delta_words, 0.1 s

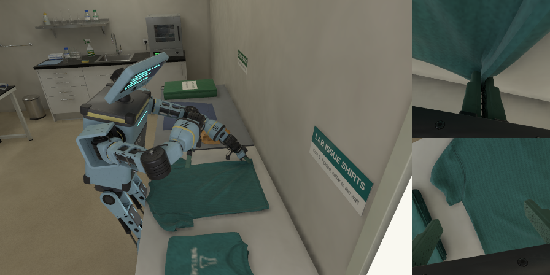R -107 729 1067, -20 98 -1, 5 2 100, 110. L 253 1013 1432, 62 78 6, -10 0 99, 4. Base. Camera 1042, -2 50 87, 100 3 0

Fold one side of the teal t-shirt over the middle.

R right 0 L left 3 up 1 away 7 ccw 1 open 2 B500507490
